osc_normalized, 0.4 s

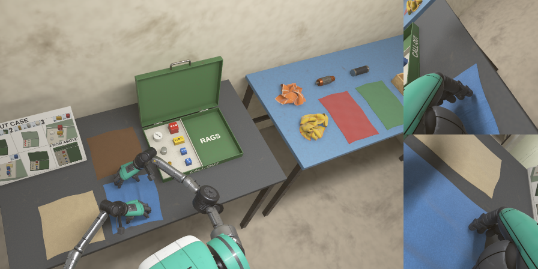R 633 -78 23, 0 1 -100, 19 98 1, 83, tips 15 1 126, 21 97 127, 4 101 126, -13 102 121, -28 99 105. L 452 -30 23, 0 -1 -100, 18 98 0, 81, tips 15 -2 127, 21 -96 127, 4 -100 126, -12 -102 121, -28 -100 104. Base. Camera -84 180 1637, 40 -37 -83, -53 -84 12

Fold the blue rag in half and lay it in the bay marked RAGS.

[0.003, -0.001, -0.031, 0.000, 0.000, 0.000, -0.93, 0.000, 0.000, 0.000, 0.000, 0.000, 0.000, 0.000, 0.000, 0.000, 0.000, 0.000, 0.000, 0.000, 0.000, 0.000, 0.003, 0.000, -0.030, 0.000, 0.000, 0.000, -0.95, 0.000, 0.000, 0.000, 0.000, 0.000, 0.000, 0.000, 0.000, 0.000, 0.000, 0.000, 0.000, 0.000, 0.000, 0.000, 0.000, 0.000, 0.000]
